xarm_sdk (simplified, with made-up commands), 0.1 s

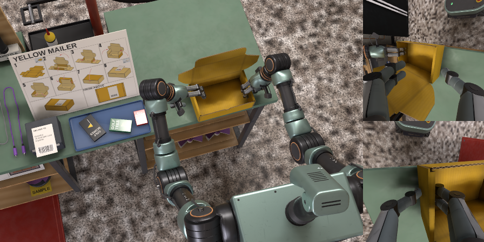R 594 -108 872, -2 29 -96, -7 95 29, 4, tips 0 -11 144, 12 11 145, -12 11 145. L 566 138 995, 5 -61 -79, -7 78 -62, 72, tips 0 45 146, 12 -44 146, -12 -45 147. Base. Camera -49 377 2583, 32 -11 -94, -22 -97 4
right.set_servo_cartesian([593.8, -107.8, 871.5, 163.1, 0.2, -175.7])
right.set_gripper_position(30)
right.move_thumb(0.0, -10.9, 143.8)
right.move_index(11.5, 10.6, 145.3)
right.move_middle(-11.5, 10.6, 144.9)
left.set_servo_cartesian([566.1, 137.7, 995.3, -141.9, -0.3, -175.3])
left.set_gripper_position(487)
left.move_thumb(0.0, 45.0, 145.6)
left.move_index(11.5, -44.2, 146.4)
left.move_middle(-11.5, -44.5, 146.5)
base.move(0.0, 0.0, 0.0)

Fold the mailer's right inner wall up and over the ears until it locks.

right.set_servo_cartesian([596.8, -101.6, 871.4, 163.0, 0.2, -175.7])
right.set_gripper_position(0)
right.move_thumb(0.0, 5.0, 135.6)
right.move_index(11.5, -3.4, 139.2)
right.move_middle(-11.5, -4.1, 138.0)
left.set_servo_cartesian([565.8, 137.7, 995.2, -141.9, -0.3, -175.3])
left.set_gripper_position(488)
left.move_thumb(0.0, 44.7, 145.3)
left.move_index(11.5, -44.5, 146.4)
left.move_middle(-11.5, -44.4, 146.6)
